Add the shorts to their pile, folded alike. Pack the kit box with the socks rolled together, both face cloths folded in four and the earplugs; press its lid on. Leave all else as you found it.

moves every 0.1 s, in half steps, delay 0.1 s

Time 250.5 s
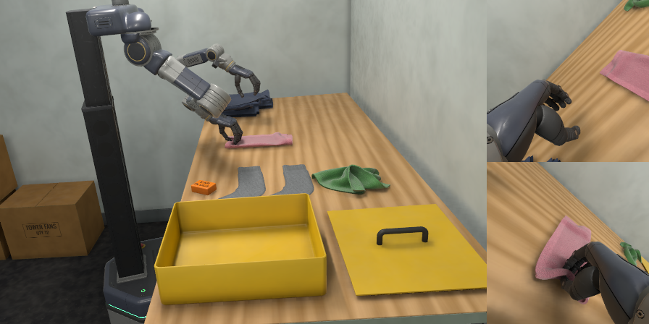C522 R476654698517599499599483495007t516539621i521560624m504562624r487560622l472562610e467592627 L496618752517598495405517527045t515483624i521423626m504423625r488422622l472421609e399592803

R502504498500500496500t501510497i500493499r500499500l500499500
R502504498500500494500m501497500r500499500l500498500
R502502498500500494500m501496499r500499500
R502504498500500494500t501511496i499492497r500498500l500498500
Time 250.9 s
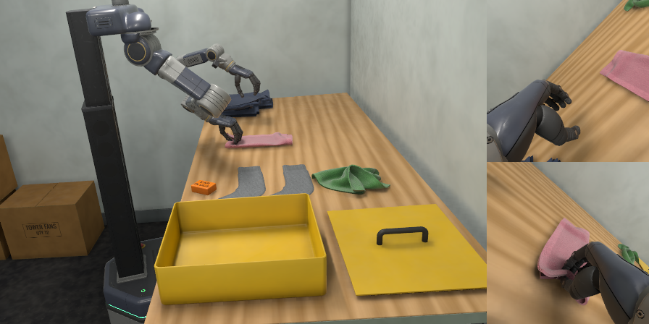C522 R477654698521598499598479495005t516540622i521559624m504562624r487559622l472560610e467593628 L496618752517598495405517527045t515483624i521423626m504423625r488422622l472421609e399592803

R502504500500500492500m500496499
R502502498500500492500
R502502498500500492500
Rt501512496m500496499r500499500l500499500
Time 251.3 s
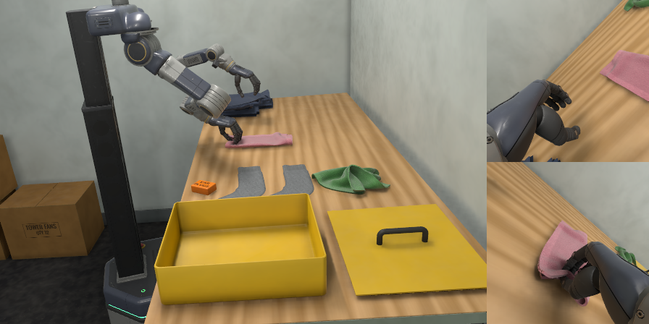C522 R477654698526597499596474495004t516540622i521559624m504560624r487557622l472559610e466593629 L496618752517598495405517527045t515483624i521423626m504423625r488423622l472421609e399592803

Ri500491498
R500502498
Ri500490497r500499500l501499500
Rt501513495m500495499r500498500
Rl500499500
Ri499490497
Rl500499500
Rt501514495m500495498
Ri500490496r500498500
Rl500499500
Ri500489496
hold
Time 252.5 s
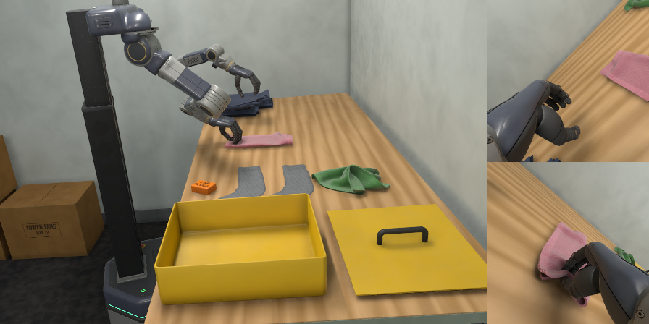C522 R478654698528596499596472495003t516540623i521558625m504559625r487555622l472556610e466594629 L496618752517598495405517527045t515483624i521423626m504423625r488422622l472421609e399592803

hold
R502496498
R506486498m501495498
R508480498e510488499
R508476498t501514494
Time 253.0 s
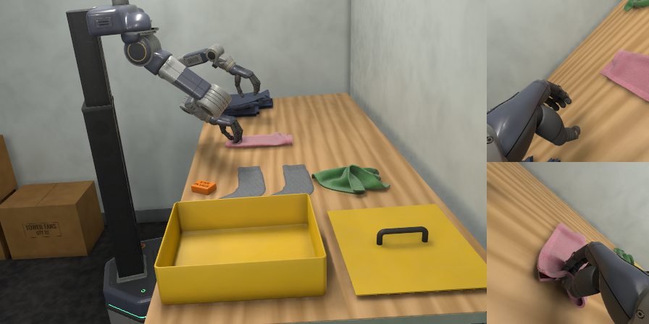C522 R478652697527596499596473496003t516540623i522558625m504559625r487554622l472556610e467593629 L496618752517598495405517527045t515483624i521423626m504423625r488422622l472421609e399592803

R508474498500500502500m500495498
R510474497500500504500
R512476497500500506500
R514478499500500506500
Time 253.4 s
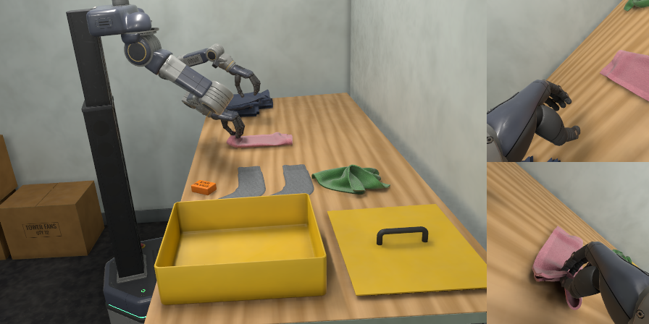C522 R481647697525597499597475495003t516540623i522558625m504558625r487554622l472556610e469590628 L496618752517598495405517527045t515483624i521423626m504423625r488422622l472421609e399592803

R514480497500500506500
R510482497500500506500
R506488498
hold
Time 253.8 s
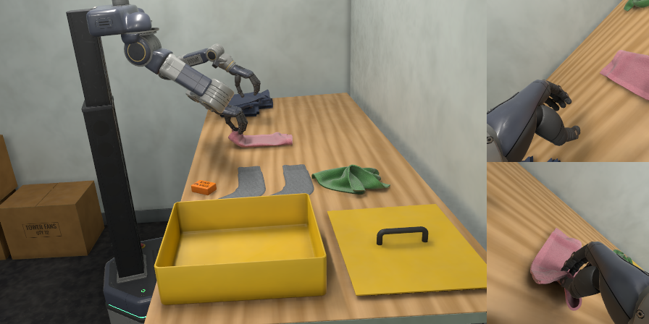C522 R483643697521598499598479495003t516540623i522558625m504558625r487554622l472556610e470588625 L496618752517598495405517527045t515483624i521423626m504423625r488422622l472421609e399592803

hold
hold
R508488500500500504500
R520474499500500508500e509480489
R526468496501500512500t501515494e511474485
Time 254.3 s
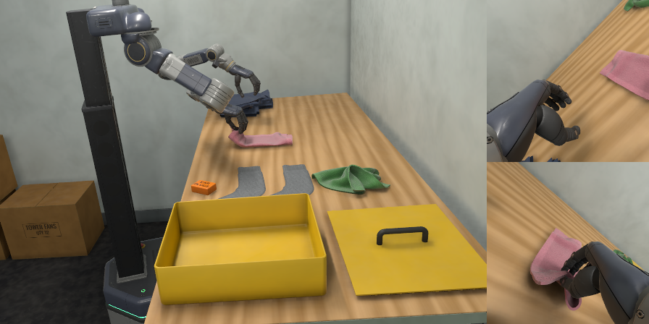C522 R484642697520598499598480495003t516540623i522558625m504558625r487554622l472556610e470587624 L496618752517598495405517527045t515483624i521423626m504423625r488422622l472421609e399592803

R530468496501500512500e509476483
R534472496501500512500e507478484
R536478496501500514500
R538480498501500514500
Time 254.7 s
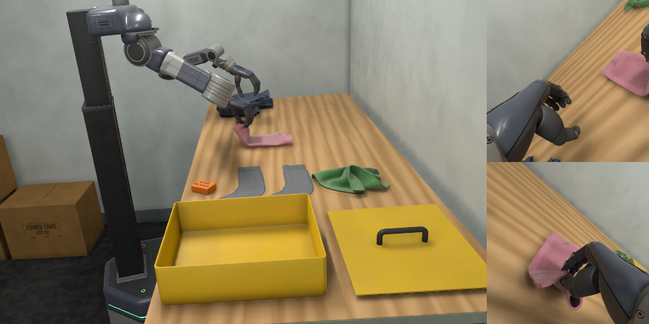C522 R491636697511599499599489495003t516540623i522558625m504558625r487554622l472556610e472582621 L496618752517598495405517527045t515483624i521423626m504423625r488422622l472421609e399592803

R540482496501500514500
R540488496503500514500l500499500
R536492496503500510500
R520494497500500506500
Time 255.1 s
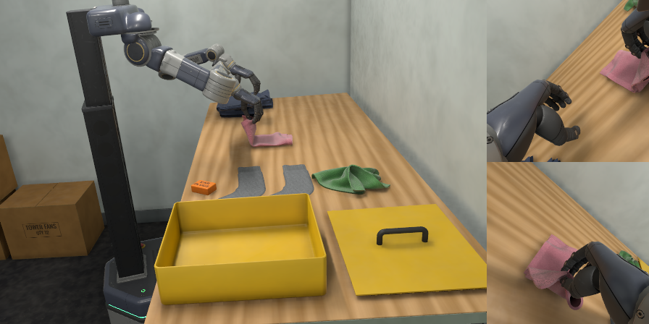C522 R499632696499600500600501495003t516540623i522557625m504558625r487554622l472555610e473579618 L496618752517598495405517527045t515483624i521423626m504423625r488422622l472421609e399592803

Re504490502
hold
hold
hold
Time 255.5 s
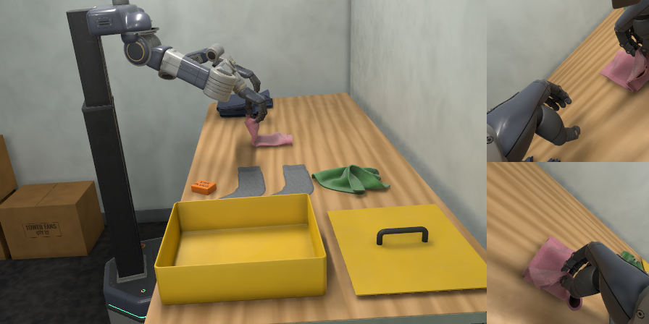C522 R502632696496600500600504495003t516540623i522557625m504558625r487554622l472555610e473577618 L496618752517598495405517527045t515483624i521423626m504423625r488422622l472421609e399592803

hold
R514500499500500504500
R528502496500500506500
R534504496500500508500
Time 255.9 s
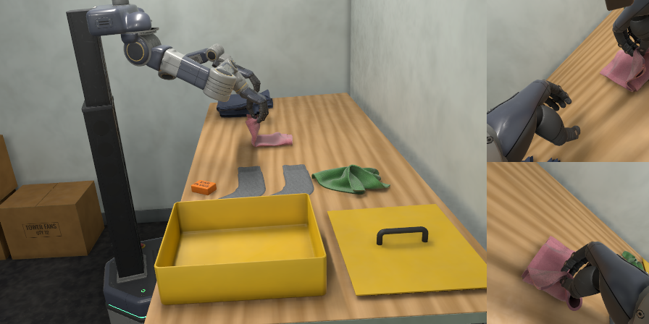C522 R504632696495600500600505495003t516540623i522557625m504558625r487554622l472555610e473577618 L496618752517598495405517527045t515483624i521423626m504423625r488423622l472421609e399592803

R536506496501500510500
R538508496501500510500
R538510498503500510500
R536514498502500508500e507494510
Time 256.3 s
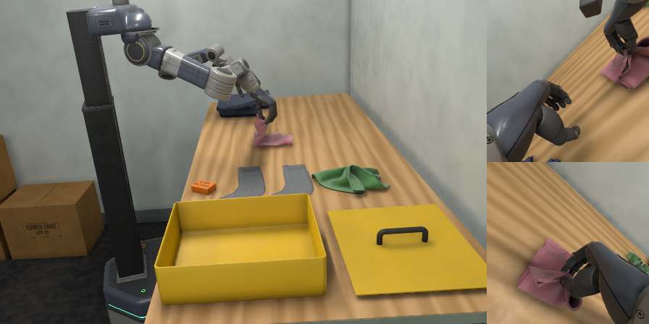C522 R512634695487599500599513495003t516540623i522557625m504558625r487554622l472555610e474576619 L496618752517598496405517527045t515483624i521423626m504423625r488422622l472421609e399592803

R536516496500500508500
R536522494500500508500
R536524496500500508500
R532526496500500506500
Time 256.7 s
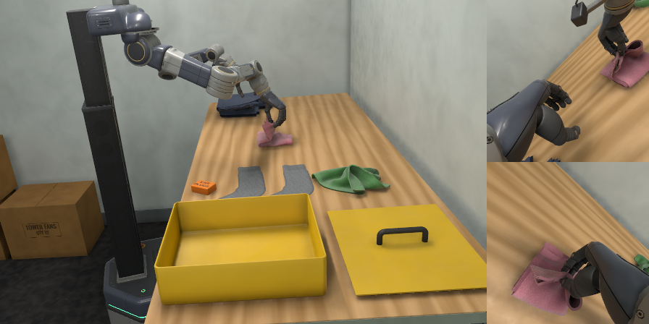C522 R520638695480598501598520495003t516540623i522557625m504558624r487554622l472555610e475576621 L496618752517598495405517527045t515483624i521423626m504423625r488422622l472421609e399592803

R530526496500500506500
R526528498500500506500
R522528499500500506500
R518526497500500504500
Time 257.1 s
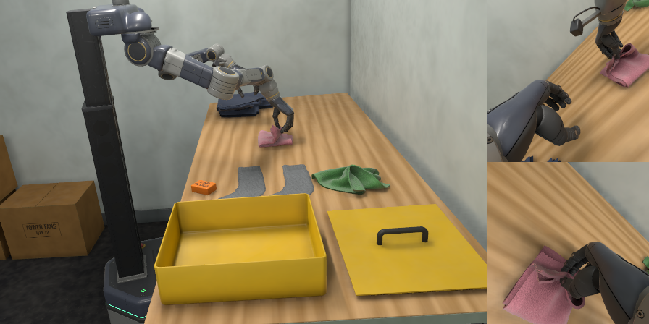C522 R527645695475597501597525495003t516540623i522557625m504558624r487554622l472555610e476577625 L496618752517598496405517527045t515483624i521423626m504423625r488422622l472421609e399592803

R516522497500500504500
R508514498
hold
hold
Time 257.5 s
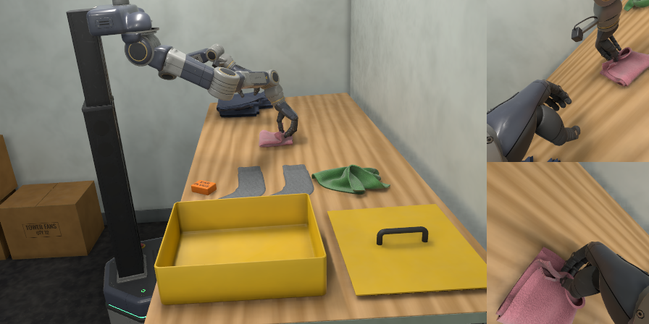C522 R530649694472596501596528495003t516540623i522557625m504558624r487554622l472555610e476579629 L496618752517598495405517527045t515483624i521423626m504423625r488423622l472421609e399592803

hold
R502498500500500496500t501514495i499491497
R504498500500500494500t500513495i499492497m500496499e502494500
R504498500500500492500t500509497i499494498m500498499r500501500l500502500e502494498
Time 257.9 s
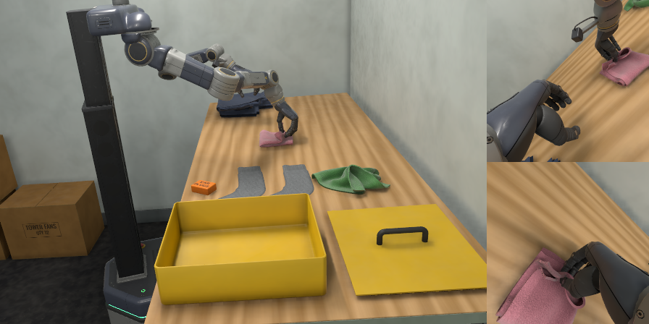C522 R530649694474597501597526496003t516539623i521557625m504557624r487554622l472555610e476579629 L496618752517598495405517527045t515483624i521423626m504423625r488422622l472421609e399592803

R504498498501500490500t499499500i499501500m500502500r500506500l500506500
R504498498502500492500t499492501i500506500m500506500r500508499l500508500
R504498498500500492500t499492501i500505500m500504500r500507500l500508500
R504498500500500492500t499488501i500508501m500507501r500508500l500509500
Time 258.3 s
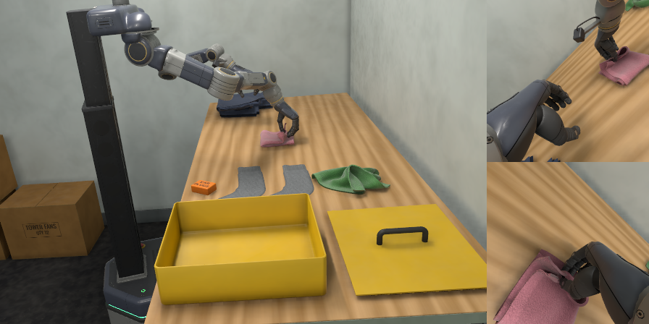C522 R532649694480598501598520496011t515535624i521561625m504561625r487560621l472561610e476578627 L496618752517598495405517527045t515483624i521423626m504423625r488422622l472421609e399592803

R504498500500502492500t500494501i500504501m500504501r500505500l500506500
R504498498500500492500t500493500i500506500m500506500r500507500l500507500
R502498498500500492500t500498500i500502500m500503500r500503500l500503500
R504498498500500492500t500494500i500506500m500506500r500506500l500506500
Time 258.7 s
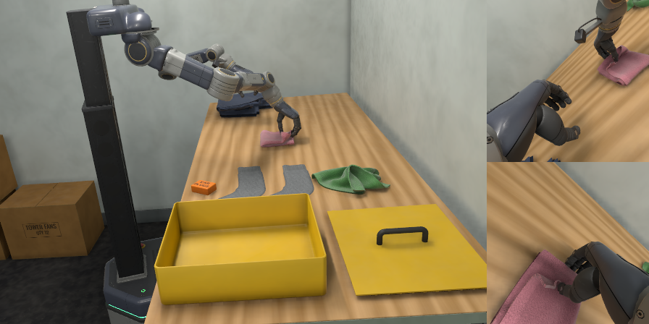C522 R534649694486599501599514495027t515526625i521568626m504568625r487568622l472570610e475579627 L496618752517598495405517527045t515483624i521423626m504423625r488422622l472421609e399592803

R504498500500500492500t500497500i500503500m500503500r500503500l500503500
R504498498499500490500t500494500i500506500m500506500r500507500l500506499
R504498498499500490500t500498500i500502500m500502500r500503500l500502499
R504498500500500492500t500493500i500507500m500506500r500507500l500507500
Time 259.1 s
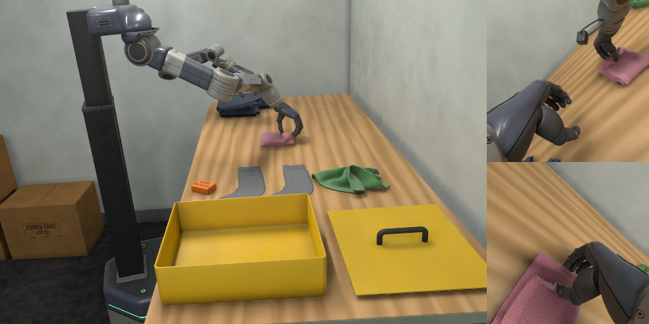C522 R535649694493600500600507495038t515521625i521573626m504573625r487574622l472576609e475579626 L496618752517598495405517527045t515483624i521423626m504423625r488423622l472421609e399592803

R504498500500500492500t500497500i500503500m500503500r500502500l500503500
R504498500500500492500t500493500i500507500m500507500r500507500l501505500
R504498498500500492500r500505500l500505500
Rl500504500
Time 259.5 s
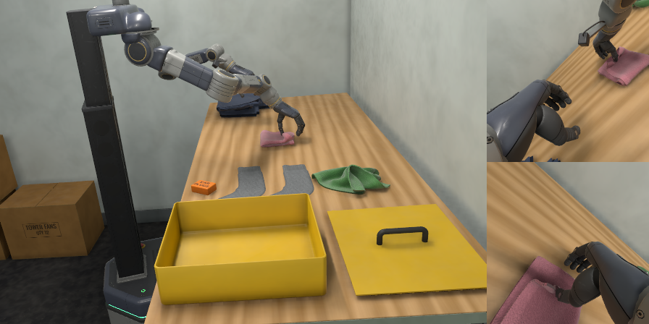C522 R537648694499600500600501495050t514515625i521579626m504580625r487580622l473581609e475580626 L496618752517598495405517527045t515483624i521423626m504423625r488422622l472421609e399592803

hold
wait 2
R504496500500500496500
R508494500500500492500
R510494499499500490500
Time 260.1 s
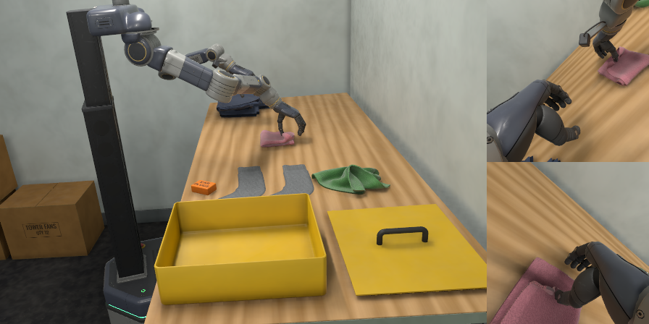C522 R537648694501600500600499495054t514512625i521582626m504582625r487582622l472584609e475580626 L496618752517598495405517527045t515483624i521423626m504423625r488422622l472421609e399592803

R510494501499500490500e504494504
R510494501500500492500
R512494499499500490500
R512498499499500490500
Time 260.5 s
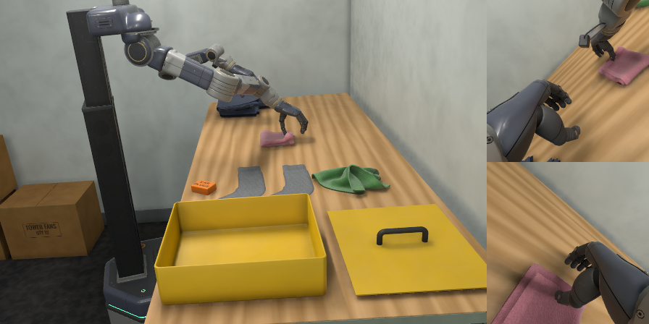C522 R540647694508600499600492495054t514512625i521582626m504582625r487582622l472584609e475579626 L496618752517598495405517527045t515483624i521423626m504423625r488422622l472421609e399592803

R512502499499500490500
R512504501499500490500
R512504501502500492500
R512504499500500492500
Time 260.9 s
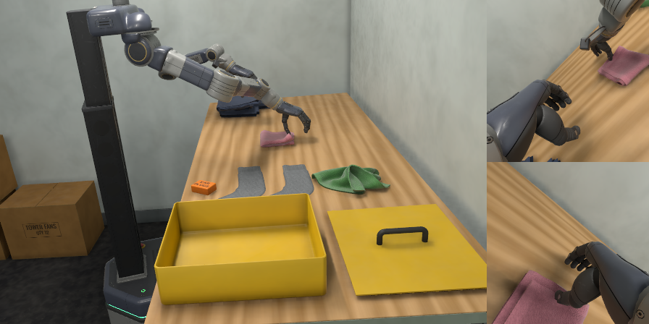C522 R544647695515599499599484495054t514512625i521582626m504582625r487582622l472584609e475580627 L496618752517598496405517527045t515483624i521423626m504423625r488422622l472421609e399592803

R512504499499500490500
R512504499
R510502497500500496500
R510502499
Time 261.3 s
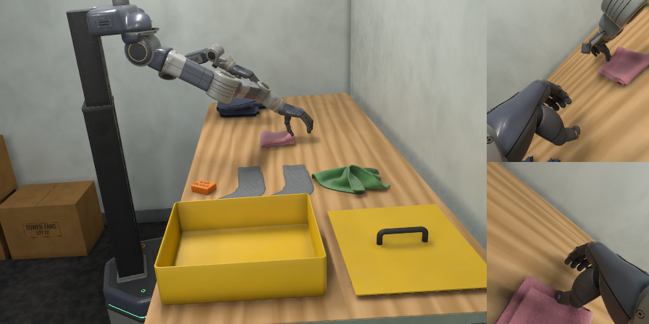C522 R547649695521598499598479495054t514512625i521582626m504582625r487583622l472584609e475581629 L496618752517598495405517527045t515483624i521423626m504423625r488423622l472421609e399592803

R508500500500500498500
R504482494
R501464490500498498500e505482484
R499458488e507476480
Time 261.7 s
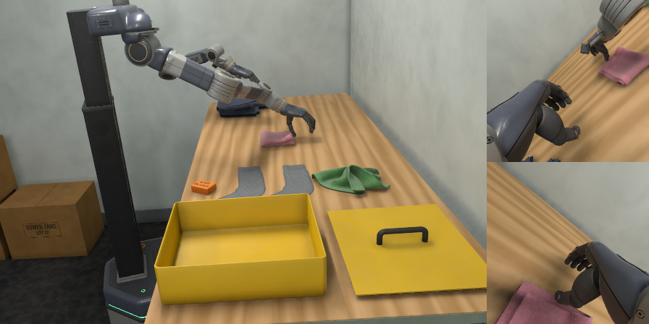C522 R549648694522597499597478496054t514512625i521582626m504582625r487582622l472584609e475581629 L496618752517598495405517527045t515483624i521423626m504423625r488422622l472421609e399592803

R497458488500496500500
R497458490
R499460490500498500500
R498476494
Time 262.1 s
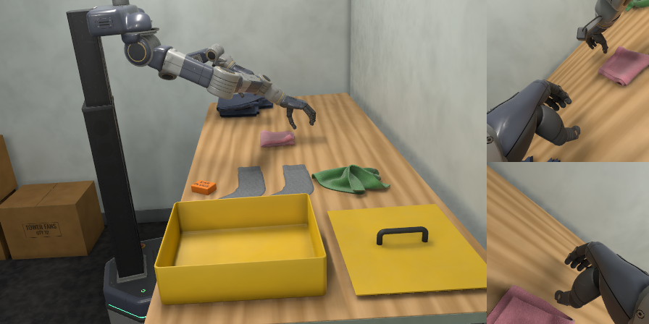C522 R549639692523597499597477498054t514512625i521582626m504582625r487583622l472584609e476576624 L496618752517598495405517527045t515483624i521423626m504423625r488422622l472421609e399592803

hold
hold
hold
R486494507500490502500r500499500 L497500512500506500500
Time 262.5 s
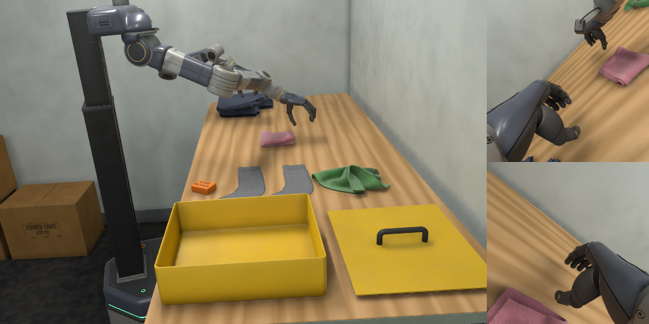C522 R549636691523597499597477498054t514512625i521582626m504582625r487583622l472584609e476575623 L496618752517598495405517527045t515483624i521423626m504423625r488422622l472421609e399592803

R473492512500482502500t501500500i500499500m500499500l500499500 L494500526500510502500
R467490514498480502500 L492502533500512502500
R463490516498480504500t500501500r500499500e499486484 L492502533502514502500
R463490516498478504500t500501500e501482484 L492502535502514502500
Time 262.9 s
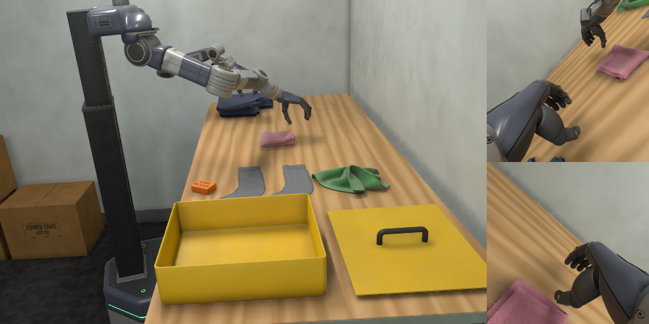C522 R544634694521598501597479511054t515512625i521581626m504581625r487582622l472583609e475575620 L495619757515599495407516534045t515483624i521423626m504423625r488422622l472421609e397590805

R461490518498476504500l500499500 L492502537502514502500
R459488518498474504500t500505500i500497500m500498500 L492502539502516502500
R459488518498474504500t500501500i500499500m500499500r500499500 L492502539502516504500
R459488520498474504500t500505499i500497499m500498499 L492502539502516504500e495482510
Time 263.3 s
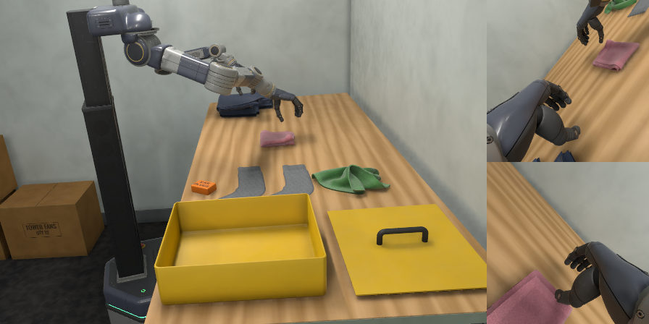C522 R535632698518598503594482529050t515515625i521579626m504580625r487581622l472582609e475571616 L494619766513599495412514545045t515483624i521423626m504423625r488422622l472421609e394587808

R457488521496474504500t500499500i500499500m500499500r500498500l500499500 L490502539500516502500e497482510
R457488521496474504500t500499500r500499500 L490502541500516502500e496490506
R455488521498472504500t500499500r500499500l500499500 L492502543502516502500t500499500i500501500m500501500r500501500e502492504
R455486521498472504500 L492502543502518502500
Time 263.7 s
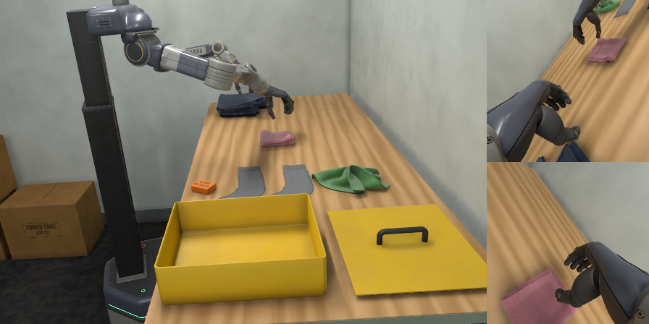C522 R526630703514599504587486548048t515515624i521578626m504579625r487580622l472581609e475568613 L492620775510599494418512555045t515483624i521423626m504423625r488423622l472421609e392584810

R455488521498474504500t500501500i500499500r500499500l500499500 L490504541502518504500
R457488521498474504500m500499500 L490504541502516504500
R457488521498472506500r500499500l500499500e508468500 L492502541502516502500l501501500
R457488521498474506500m500499500r500499500e510466505 L492502539502516502500
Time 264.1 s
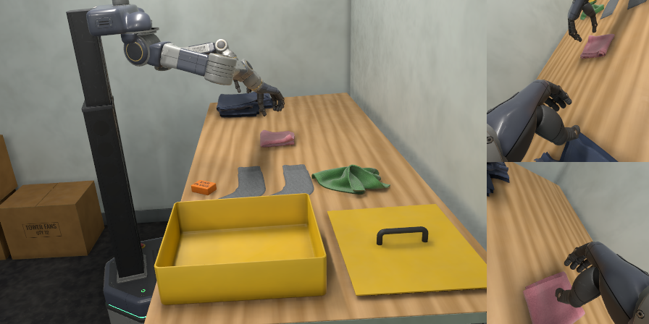C522 R516627708510599505575489565047t515516624i521578626m504578625r487579622l472580609e476563612 L491621784507600494425509566044t515483624i521424626m504424625r488423622l472421609e393582811

R457488519498474504500i500499500r500499500l500499500 L492502539502516502500
R459490518498474504500t500501500m500499500r500499500 L492502537502516504500
R461488518498476504500r500499500l500499500 L492502535504514504500
R463490518498478504500m500499500 L492502535504514502500
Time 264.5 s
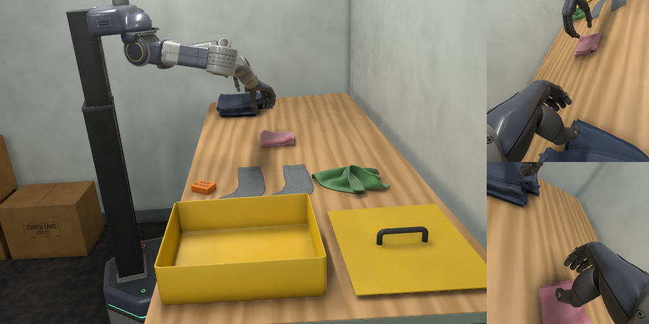C522 R507625712506600505561493579045t515516624i521577626m504577625r487578622l472580609e477557613 L489622793505600495434507574044t515482624i521424626m504424625r488423622l473421609e395580811

R465490516498478502500i500499500r500499500l500499500 L492502533502514502500e516482505
R467490514498480502500t500501500m500499500 L492500531500512502500
R469492514498482504500 L494500526502510502500
R480494509 L497500514
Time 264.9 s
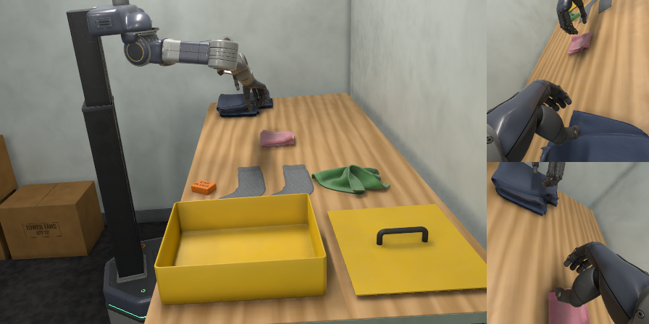C522 R500623716503600504548495588044t515517624i521576626m504576625r487577622l472579609e479553615 L488623801503600496441505581044t515483624i521424626m504424625r488423622l473421609e398577812

R492498500500496500500 L498498502500502500500
hold
hold
L498498498
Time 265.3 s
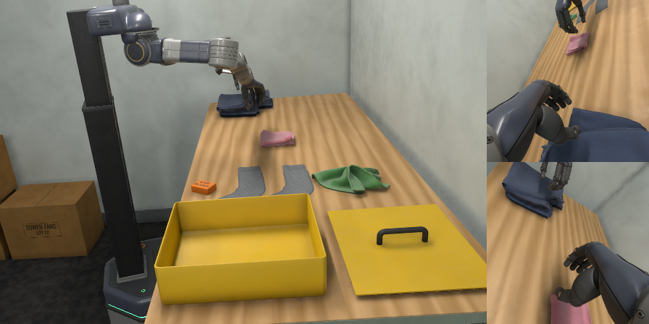C522 R498623717502600503545496589043t515518624i521576626m504576625r487577622l472579609e479552616 L487623802502600496443505582044t515482624i521424626m504424625r488423622l473421609e399576812

hold
B500498498
B500491492
B500481483
B500470474
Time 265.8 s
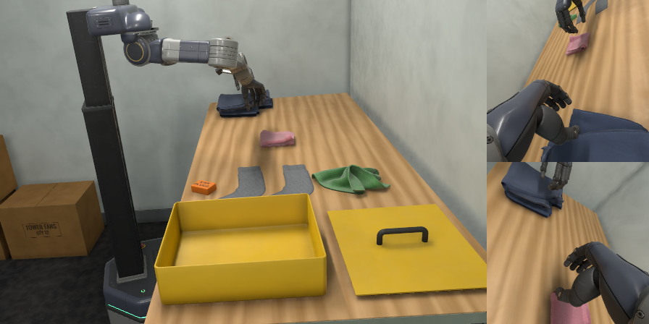C522 R499623715502600503546496589043t515518624i521576626m504576625r487577622l472579609e479552613 L489623800503600496443505582044t515483624i521424626m504424625r488423622l473421609e400576811

B499460465
B498452458
B498446452
B498441448
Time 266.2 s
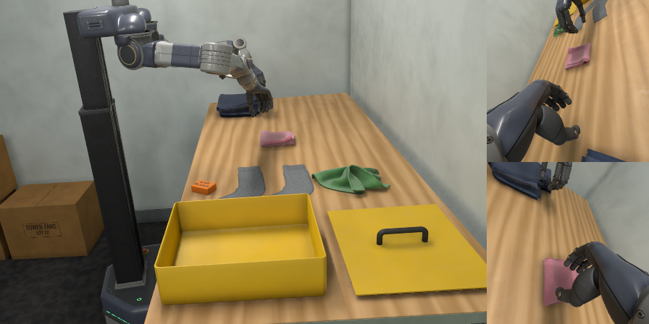C522 R504623686502600503555496584043t515518624i521576626m504576625r487577622l472579609e473552586 L503623771502600496452505588044t515482624i521424626m504424625r488423622l473421609e416576792

B497437444
R498498500 B496435441
B496434440
B497434441
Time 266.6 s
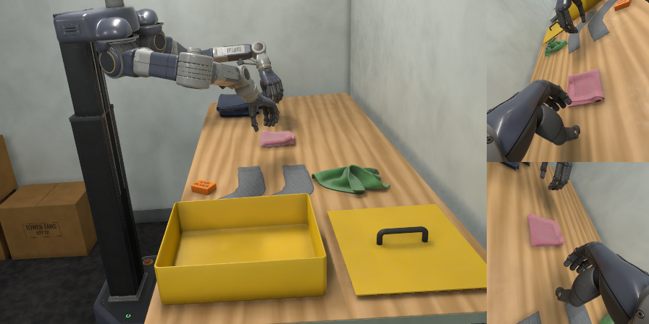C522 R506623637503600503568496573043t515518624i521576626m504576625r487577622l472579609e460552545 L520623722501600495468505594044t515482624i521424626m504424625r488423622l473421609e437576757

B497436443
B497440446
B498445451
B499452457
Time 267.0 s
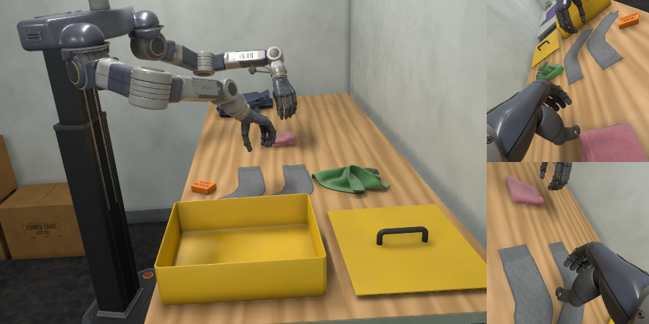C522 R500623587503600502580496560043t515518624i521576626m504576625r487577622l472579609e438552505 L528623668500600496485504599044t515482624i521424626m504424625r488423622l473421609e453576717

B499460464
B499468471
B500478480
B500488489
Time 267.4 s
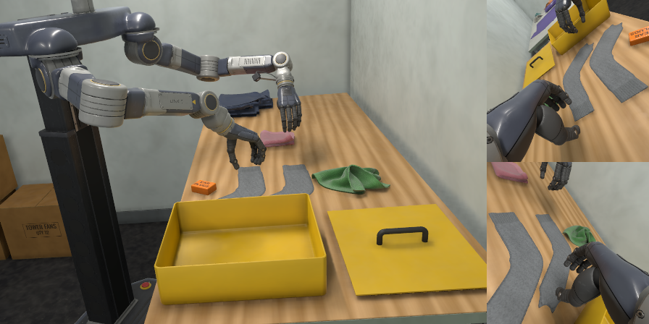C522 R491623555504600502586496550043t515518624i521576626m504576625r487577622l472579609e420552481 L528622632500600496496504600044t515482624i521424626m504424625r488423622l473421609e459576690

hold
hold
hold
hold
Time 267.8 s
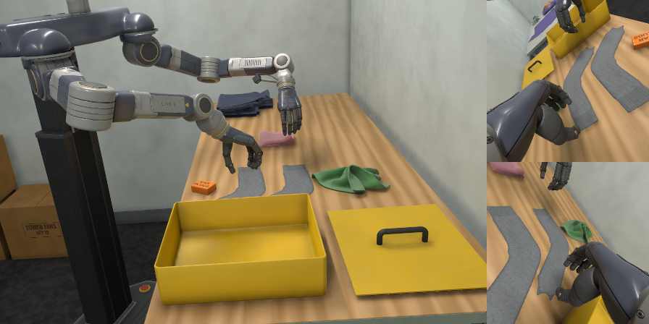C522 R489623551504600502587496549043t515518624i521576626m504576625r487577622l472579609e416552478 L527623627500600496498504600044t515482624i521424626m504424625r488423622l473421609e460576686

hold
hold
hold
hold
